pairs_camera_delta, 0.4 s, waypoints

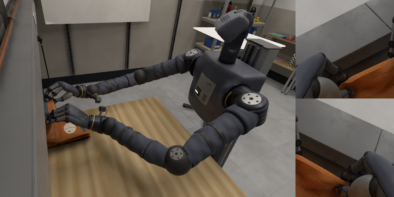R -423 8 786, -68 57 -46, -13 -71 -69, 0, tips 19 38 124, 22 55 127, 1 50 126, -12 47 122, -27 49 109. L -366 73 698, -97 24 -3, 18 76 62, 1, tips 19 -35 123, 22 -54 127, 3 -48 126, -12 -47 121, -32 -67 113. Base. Camera 637, 11 -83 -55

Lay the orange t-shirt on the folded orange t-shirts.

R: position x=+52 y=+33 z=+60 rotation rx=+10.8 ry=+12.1 rz=-15.6 thumb thumb_x=+3 thumb_y=+43 thumb_z=-26 index index_x=-4 index_y=-33 index_z=-16 middle middle_x=+4 middle_y=-12 middle_z=-7 ring ring_x=+0 ring_y=+0 ring_z=+0 little little_x=-1 little_y=+1 little_z=+0 | L: position x=+53 y=+32 z=+61 rotation rx=+10.8 ry=+12.1 rz=-16.0 grip=-1 thumb thumb_x=+2 thumb_y=-41 thumb_z=-23 index index_x=-4 index_y=+27 index_z=-14 middle middle_x=+3 middle_y=+14 middle_z=-8 ring ring_x=+0 ring_y=+0 ring_z=+0 little little_x=+0 little_y=+0 little_z=+0 | base forward=+0 left=+0 turn_left=+0.0
